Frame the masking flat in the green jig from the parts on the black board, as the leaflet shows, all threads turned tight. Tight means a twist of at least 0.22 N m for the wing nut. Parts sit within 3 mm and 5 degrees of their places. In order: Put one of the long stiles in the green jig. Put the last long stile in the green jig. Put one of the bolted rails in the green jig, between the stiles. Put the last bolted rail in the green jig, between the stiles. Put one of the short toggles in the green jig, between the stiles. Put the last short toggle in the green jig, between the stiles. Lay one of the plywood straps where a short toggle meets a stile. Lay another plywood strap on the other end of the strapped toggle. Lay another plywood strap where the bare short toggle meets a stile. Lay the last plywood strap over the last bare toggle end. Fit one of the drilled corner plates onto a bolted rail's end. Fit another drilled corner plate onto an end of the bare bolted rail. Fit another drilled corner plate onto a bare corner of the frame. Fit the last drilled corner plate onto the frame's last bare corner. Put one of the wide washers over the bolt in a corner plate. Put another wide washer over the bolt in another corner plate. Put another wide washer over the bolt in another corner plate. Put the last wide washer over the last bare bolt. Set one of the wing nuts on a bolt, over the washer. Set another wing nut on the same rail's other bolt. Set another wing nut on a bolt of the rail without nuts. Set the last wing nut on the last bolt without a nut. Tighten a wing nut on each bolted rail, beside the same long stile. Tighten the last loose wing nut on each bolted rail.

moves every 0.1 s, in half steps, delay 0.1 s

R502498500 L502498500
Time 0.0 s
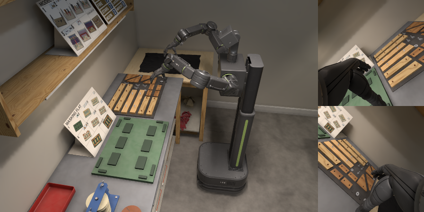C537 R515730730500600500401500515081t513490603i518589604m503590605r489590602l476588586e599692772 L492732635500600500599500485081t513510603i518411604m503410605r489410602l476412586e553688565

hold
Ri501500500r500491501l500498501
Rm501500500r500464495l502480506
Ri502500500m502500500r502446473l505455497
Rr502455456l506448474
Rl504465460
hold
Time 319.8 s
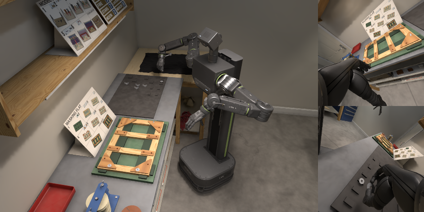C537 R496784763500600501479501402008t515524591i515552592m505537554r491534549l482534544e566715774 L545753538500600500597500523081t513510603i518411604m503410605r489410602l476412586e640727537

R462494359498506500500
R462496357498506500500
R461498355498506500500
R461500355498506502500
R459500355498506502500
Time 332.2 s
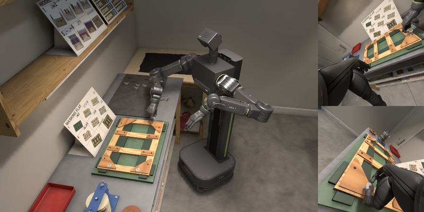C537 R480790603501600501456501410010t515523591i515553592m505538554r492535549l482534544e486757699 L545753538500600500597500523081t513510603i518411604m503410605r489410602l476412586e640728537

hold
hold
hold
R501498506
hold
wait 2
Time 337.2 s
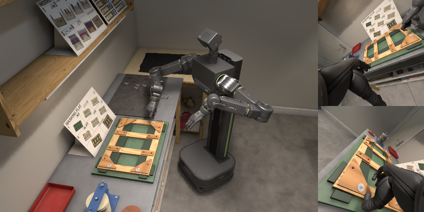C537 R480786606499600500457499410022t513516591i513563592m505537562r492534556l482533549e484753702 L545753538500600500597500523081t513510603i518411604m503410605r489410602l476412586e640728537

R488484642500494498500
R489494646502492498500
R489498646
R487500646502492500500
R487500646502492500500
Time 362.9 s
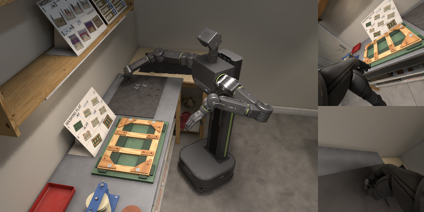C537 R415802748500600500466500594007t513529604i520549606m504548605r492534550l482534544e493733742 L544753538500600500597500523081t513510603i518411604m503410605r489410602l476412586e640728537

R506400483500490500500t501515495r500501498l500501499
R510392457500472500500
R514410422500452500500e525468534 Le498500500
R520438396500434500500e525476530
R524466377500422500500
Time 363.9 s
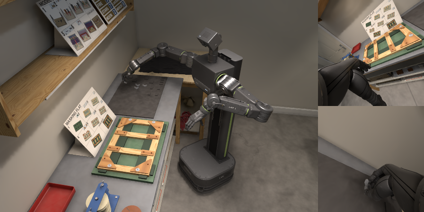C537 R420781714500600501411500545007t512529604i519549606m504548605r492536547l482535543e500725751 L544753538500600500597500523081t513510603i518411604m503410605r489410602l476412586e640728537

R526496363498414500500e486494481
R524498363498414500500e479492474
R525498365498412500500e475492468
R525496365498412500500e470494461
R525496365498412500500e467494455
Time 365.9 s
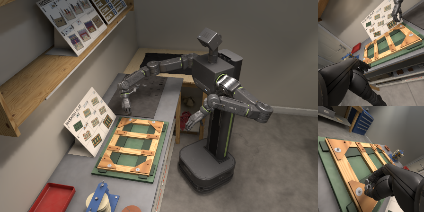C537 R437784611501600501522500402007t512529604i519549606m504548605r492536547l482535543e481734686 L545753538500600500597500523081t513510603i518411604m503410605r489410602l476412586e640728537

hold
hold
hold
hold
R502498504
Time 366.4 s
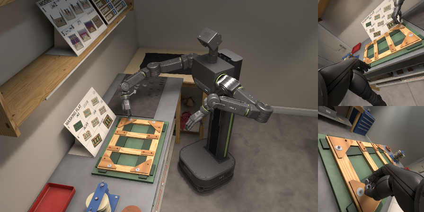C537 R437786610500600500523500403007t512529604i519549606m504548605r492536547l482535543e482735684 L545753538500600500597500523081t513510603i518411604m503410605r489410602l476412586e640728537

hold
hold
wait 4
R502500504
R502504504
R500508504
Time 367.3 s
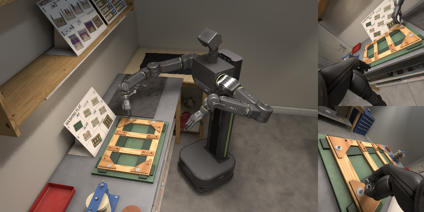C537 R437786610500600500523500403007t512529604i519549606m504548605r492536547l482535543e482735684 L545753538500600500597500523081t513510603i518411604m503410605r489410602l476412586e640728537

R500512504
R502512504
R502514504
R502514504
R502514504
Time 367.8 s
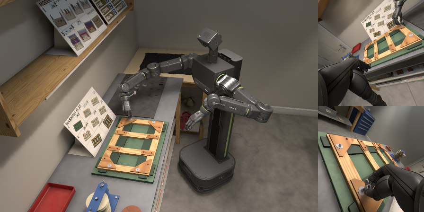C537 R437789611500600500523500403007t512529604i519549606m504548605r492536547l482535543e482737684 L545753538500600500597500523081t513510603i518411604m503410605r489410602l476412586e640728537

R502514504
R502514504
R502512502
R502512502
R502512502
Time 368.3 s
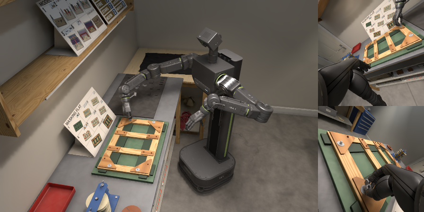C537 R437792611500600500523500403007t512529604i519549606m504548605r492536547l482535543e482738683 L545753538500600500597500523081t513510603i518411604m503410605r489410602l476412586e640728537

R502512504
hold
hold
hold
R500500502500522500500e494492523
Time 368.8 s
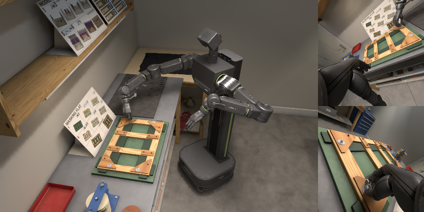C537 R437794611500600500523500403007t512529604i519549605m504548605r492536547l482535543e483739683 L545753538500600500597500523081t513510603i518411604m503410605r489410602l476412586e640728537

R500500502500548500500i499491497m501494498
R500500504500580502500
R500500504500602500500e486448566
R502500504498614500500
R504500502496616500500
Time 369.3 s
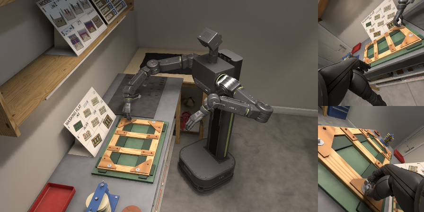C537 R437794611500600502478502402007t511529604i521548605m506549606r492536547l482535543e480735692 L545753538500600500597500523081t513510603i518411604m503410605r489410602l476412586e640729537

R504500502496618500500e498454496
R504500502496626500500t504514495m499493497e503470470
R500500502496636502500
R498500500498642504500t507514495m499491496
R498500500498646504500e522502395
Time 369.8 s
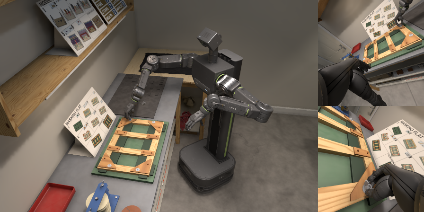C537 R437794611501600501411501454007t510529604i520548605m506550606r492536547l482535543e480725691 L545753538500600500597500523081t513510603i518411604m503410605r489410602l476412586e640728537

R500500502500646502500e532504374
R500500502500640502500e543506367
R502500502502620502500e548510377
R504500502502592500500t506516494m499494497e548508395
R504498502500556500500
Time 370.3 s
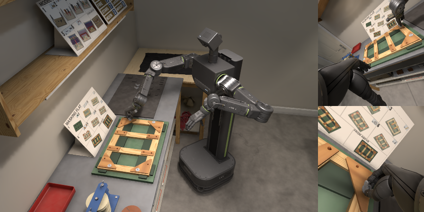C537 R437794611500600500411500545007t511527604i520546605m506548605r492536547l482535543e486725669 L545753538500600500597500523081t513510603i518411604m503410605r489410602l476412586e640728537

hold
R502498502500510500500
hold
hold
Rt506514496m500495498
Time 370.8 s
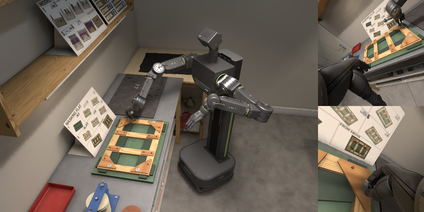C537 R437794610500600500420500560007t511528604i520547605m505548605r492536547l482535543e490725661 L545753538500600500597500523081t513510603i518411604m503410605r489410602l476412586e640728537

Rt503506499i499497499m500498499
Rt500499500i500501500m500501500
hold
Rt500498500i500502500m500502500
Rt500498500i500502500m500502500
Rt500496500i500504500m500504500
Rt501492500i501511500m500509500r500500503l500499503
Rt501494500i500509500r500499503
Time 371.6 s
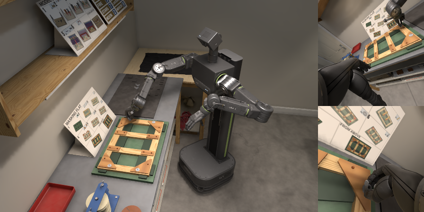C537 R437794610500600500420500560016t511524604i520551605m505553605r492536547l482535543e490726661 L545753538500600500597500523081t513510603i518411604m503410605r489410602l476412586e640728537

Rt502496500r500498506l500498504
Rt501499500i499502500r500499504l500500502
Rl500500501
Rr500500503l501499503
R502484504l501499503e503488494
R502464504l500500501e504468496
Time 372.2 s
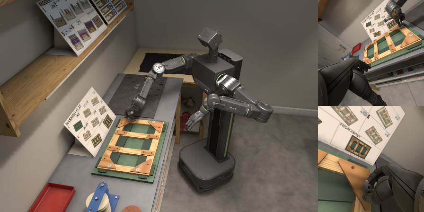C537 R437794610500600500420500560028t512519604i520559605m505560605r492534553l482534548e490726661 L545753538500600500597500523081t513510603i518411604m503410605r489410602l476412586e640728537

R494444525500490500500l500500501e491440529
R485430554500478500500
R475440593500464500500
R468460620500452498500
R466480638500444498500
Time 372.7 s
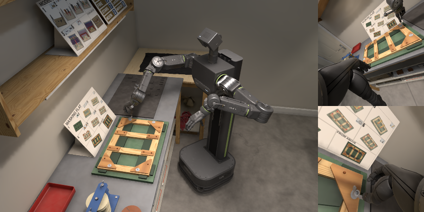C537 R435784617499600500414499551029t512519604i520559605m505560605r492534555l482533550e487714670 L545753538500600500597500523081t513510603i518411604m503410605r489410602l476412586e640728537

R468492644500440498500
R483498646500438498500e489504694
R501500647500436498500e505534707
R519500649500434500500e525550711
R531498648500434500500e548554702
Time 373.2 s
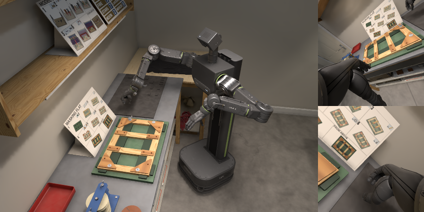C537 R429782645500600500401500512028t512519604i520559605m505560605r492534555l482533550e482709707 L545753538500600500597500523081t513510603i518411604m503410605r489410602l476412586e640729537

R539498647500434500500
R545498644500434500500
R546500642498434500500
R548500642500434498500
R546500642500434498500
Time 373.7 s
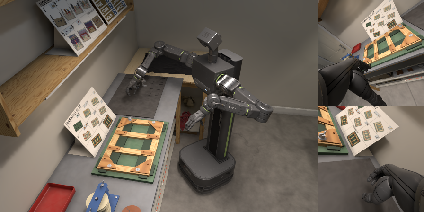C537 R437782675499600500406500465028t512519604i520559605m505560605r492534555l482533550e496719746 L545753538500600500597500523081t513510603i518411604m503410605r489410602l476412586e640728537

R546500642500434498500
R544500642500434500500
R544500642500434498500
R546498642500434498500
R546498640498434498500
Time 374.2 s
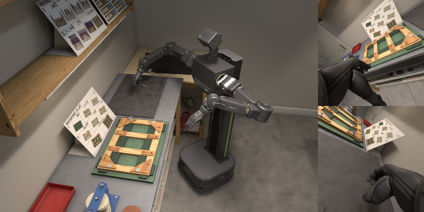C537 R446782703499600501432500427028t512519604i520559605m505560605r492534555l482533550e520730766 L545753538500600500597500523081t513510603i518411604m503410605r489410602l476412586e640728537

R546502640498434498500
R546512638498434498500
R538536615500446498500
R528568582500460498500
R517578545
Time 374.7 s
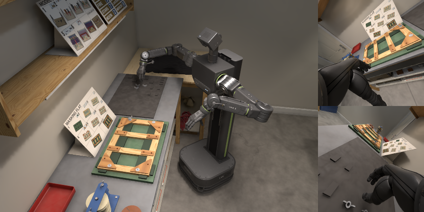C537 R455784731499600500470499405028t512519604i520559605m505560605r492534555l482533550e532736771 L544753538500600500597500523081t513510603i518411604m503410605r489410602l476412586e639728537

R508568521
R505544508
hold
hold
hold
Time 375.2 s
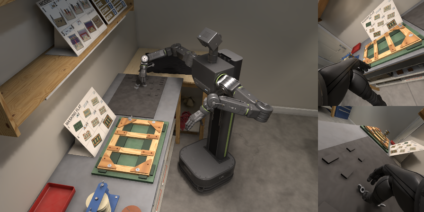C537 R457796737500600500479500402028t512519604i520559605m505560605r492534555l482533550e530736770 L544753538500600500597500523081t513510603i518411604m503410605r489410602l476412586e639728537

hold
hold
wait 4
R500516500
R500532498e483488496
R500542498e479482494
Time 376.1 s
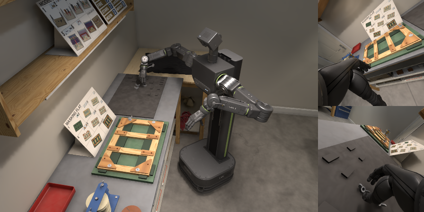C537 R457798737500600500479500402028t512519604i520559605m505560605r492534555l482533550e530736770 L544753538500600500597500523081t513510603i518411604m503410605r489410602l476412586e639728537

R502540498
R502526500
hold
hold
R502500500
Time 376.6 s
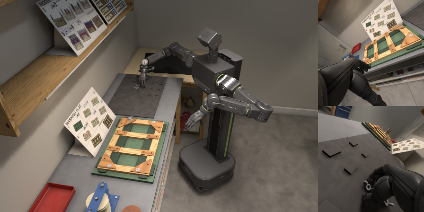C537 R457804736500600500479500402028t512519604i520559605m505560605r492534555l482533550e527734769 L544753538500600500597500523081t513510603i518411604m503410605r489410602l476412586e640728537

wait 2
Rt500505500i500495500m500495500
hold
Rt500505500i500495500m500495500
Rt500505500i500494500m501495500
Ri500495500m501495500
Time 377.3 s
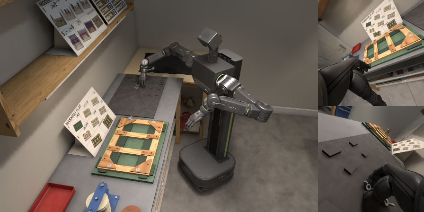C537 R457804736500600500479500402019t512523605i520554605m505555605r492534555l482533550e527733769 L544753538500600500597500523081t513510603i518411604m503410605r489410602l476412586e639728537

Rt500504500i500494500m500495500
Rt500505500i500494500m500494500
Rt500505500i500494500m500494500
Rt500501500i500499500m500496500
Rt501507498i499496498m500498498
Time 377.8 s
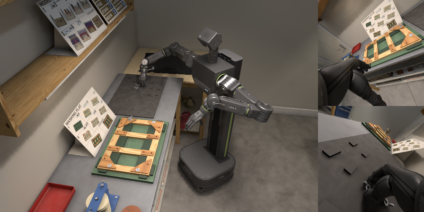C537 R457804736500600500479500402010t512525605i521548606m506548606r492534555l482533550e527733769 L544753538500600500597500523081t513510603i518411604m503410605r489410602l476412586e639728537

Rt502514495i498494497m499496497r500500498l500500498
Rt502516494i498493497m499495496l501500498
Rt501513496i499494498m499496498r500500497
Rt501511497m500496498l501500498
Rr500500498
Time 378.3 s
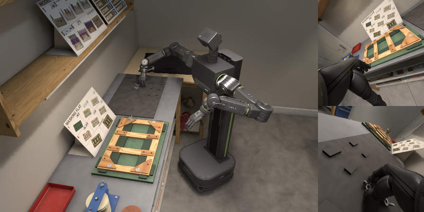C537 R457804736500600500479500402008t512528604i520549606m505547605r492534553l483533548e527734769 L544753538500600500597500523081t513510603i518411604m503410605r489410602l476412586e639728537

Rt502510497i498493498r500500498l500500498
R502492500
R502480502t503511497m500497499r500500498l500500498
R502454500
R502422500i498492497r500500498l500501498
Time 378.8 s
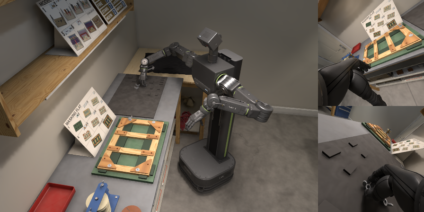C537 R457802736500600500479500402008t512528604i520549606m505548605r492534550l482533545e527734770 L544753538500600500597500523081t513510603i518411604m503410605r489410602l476412586e639728537

R507402485500494500500
R510394457500488500500t501512496i498491496m500496498r499501498
R516410422500478500500t502513495i498490496l500501499
R519438392500472500500t502515495m500495498
R525466371500466500500r500501499
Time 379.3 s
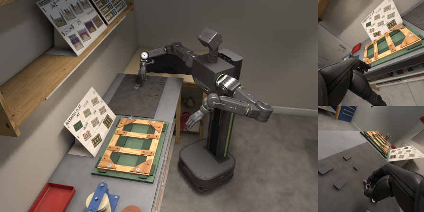C537 R458784729500600500487500401008t512528604i520549606m505547605r491535548l482534544e530733771 L545753538500600500597500523081t513510603i518411604m503410605r489410602l476412586e639728537

R526484361500462500500l500501499
R528492357498462500500r500501499
R530494354498462498500
R530496354498462498500
R530496354498460500500
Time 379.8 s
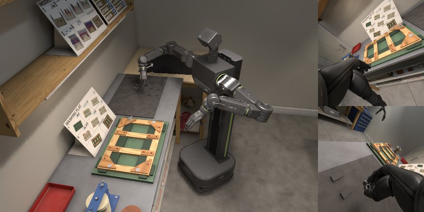C537 R463781700500600501512501401008t512528604i520549606m506547605r492536547l482535543e519729766 L544753538500600500597500523081t513510603i518411604m503410605r489410602l476412586e639728537

R529496352498460500500e408470429 Le500500498
R530498354498462500500e409466419
R528496355498462500500
R528496355498462500500
R528496355498462500500
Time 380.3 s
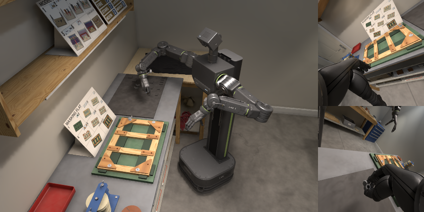C537 R468781671500600500539500408008t512528604i520549606m506547605r492536547l482535543e501723752 L544753538500600500597500523081t513510603i518411604m503410605r489410602l476412586e639728537

R528498355498462500500
R530498354498462500500e432484368
R530498354498462500500
R528496355498462500500
R528496355498462500500
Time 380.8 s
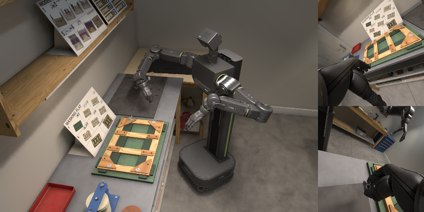C537 R473780641500600500562500422008t512528604i520549606m506547605r492536547l482535543e485719727 L544753538500600500597500523081t513510603i518411604m503410605r489410602l476412586e639729537

R528496355498462500500e474506340
R530496354498462500500e487508334
R528504360498464502500e500516335
R525518373498466502500e513528350
R520530401498474502500e518530376
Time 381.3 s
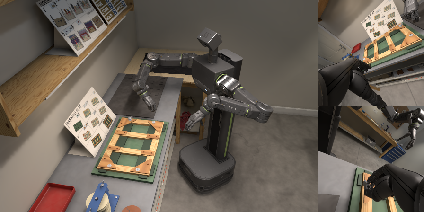C537 R478780612500600501581500441008t512528604i520549606m506547605r492536547l482535543e480721695 L545753538500600500597500523081t513510603i518411604m503410605r489410602l476412586e640729537

R512538442
R506534475
hold
Rt501510497i499492497m499498499r500501500
R500502502498500500500
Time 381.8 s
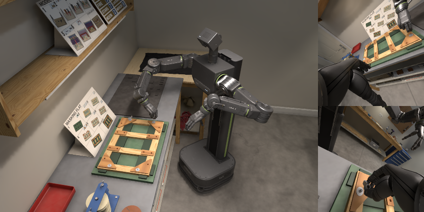C537 R480786602500600500586500448008t512528604i520549606m506547605r492536547l482535543e482726679 L545753538500600500597500523081t513510603i518411604m503410605r489410602l476412586e640729537

hold
Rt502510497
hold
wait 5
R500502504
R500506504
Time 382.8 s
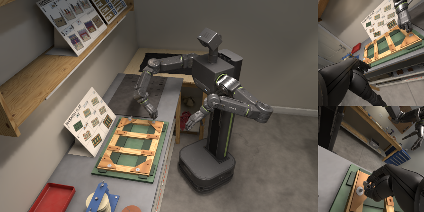C537 R480786602500600500586500448008t511528604i521549606m505547605r492536547l482535543e482726679 L545753538500600500597500523081t513510603i518411604m503410605r489410602l476412586e640729537

R500510504
R500512504
R502514504
R502514504
R502514502t504510497i498491497
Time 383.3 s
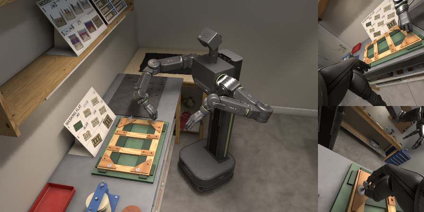C537 R480789602500600500586500448008t511528604i521549606m505547605r492536547l482535543e482727679 L545753538500600500597500523081t513510603i518411604m503410605r489410602l476412586e640729537

R500514502
R500514502
R500514504
R502514504500500502500
R502512504
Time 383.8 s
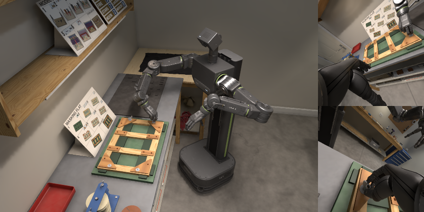C537 R480792602500600500586500448008t513528604i521549606m505547605r492536547l482535543e482729679 L545753538500600500597500523081t513510603i518411604m503410605r489410602l476412586e640729537

R502512504
hold
R500504502
hold
Rt502512496i497489496
Rt502514496m501497499
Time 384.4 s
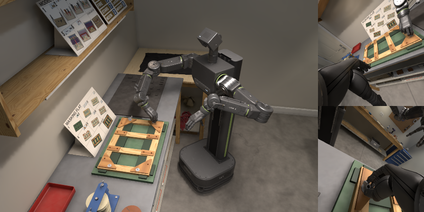C537 R480794602499600500586501448008t513528604i521549606m505547605r492536547l482535543e483730679 L545753538500600500597500523081t513510603i518411604m503410605r489410602l476412586e640729537

Rt502514495i497488495
Rt503514495
Rm500497499e500524500
Re503542508
R500500504500502500500e503550512
R500500504500520500500
R500500504500544500500
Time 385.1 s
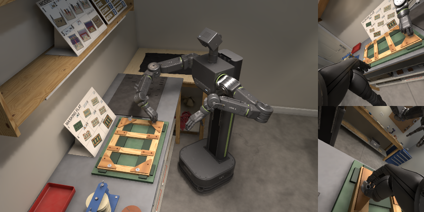C537 R480794602499600500586500448007t512528604i521548606m505546605r492536547l482535543e483735680 L545753538500600500597500523081t513510603i518411604m503410605r489410602l476412586e640728537

R498500504500578500500
R498500504500606500500e486472580
R498500504498620500500
R500500504498622500500e489426551
R501500506496618498500t506514496
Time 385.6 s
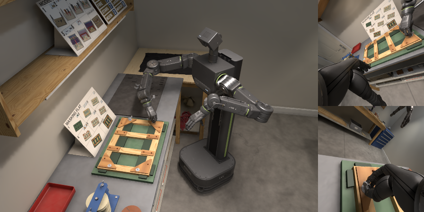C537 R480794602498600502548503412007t511528604i521548605m506547605r492536547l482535543e480733691 L545753538500600500597500523081t513510603i518411604m503410605r489410602l476412586e640728537

R503500506496612498500e499442508
R505500506496610498500
R504500504496616500500
R502500504496626500500e501526470
R502498502496636502500m499494497
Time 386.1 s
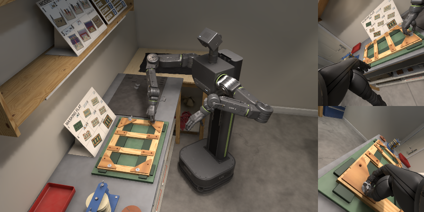C537 R480794602500600503470503405007t511528604i521548605m506548605r492536547l482535543e480724694 L545753538500600500597500523081t513510603i518411604m503410605r489410602l476412586e640729537

R502500502496640502500e514504414 Le498498500
R502500502498642502500e525462385
R502500504500640502500e541430363
R502498504502640504500e560414353
R502498504502638504500e578416352
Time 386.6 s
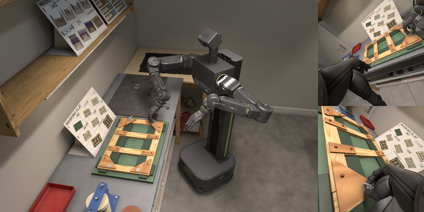C537 R480794602502600500405502470007t513528604i521547605m505548605r492536547l482535543e483722678 L544753538500600500597500523081t513510603i518411604m503410605r489410602l476412586e639729537

R502498504502622504500e580434371
R502496504502598504500e570456400
R502496502500564502500
R502496502500534502500
Rt503512496i497491496m500495498
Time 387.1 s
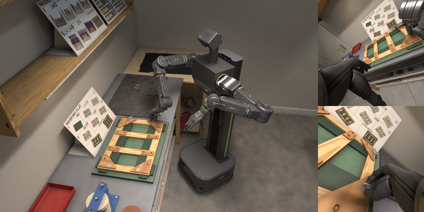C537 R480794602501600500411501546007t513528604i521547605m505548605r492536547l482535543e496709655 L545753538500600500597500523081t513510603i518411604m503410605r489410602l476412586e639728537

R502498504t503510497i498493497m500496499
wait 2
Rt502505499i499496499m500498499
Rt500501500i499499500m500500499
Rt500499500i499501500m500501500
Rt500499500i500501500m500502500
Rt500498500i500502500m500502500
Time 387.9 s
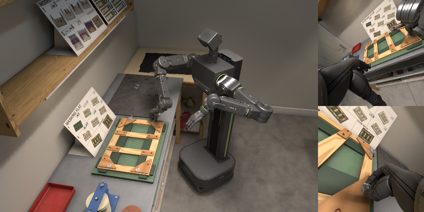C537 R480794602500600500414500552011t512526605i520549606m505550606r492536547l482535543e497709654 L545753538500600500597500523081t513510603i518411604m503410605r489410602l476412586e640729537

Rt500497500i500502500m500503500
Rt500493500i500509500m500508500r500500501l500499501
Ri500511499m500508500r500498505l500498504
Ri500508500r500499504l500499503
Ri500503500r500498506l501499505
hold
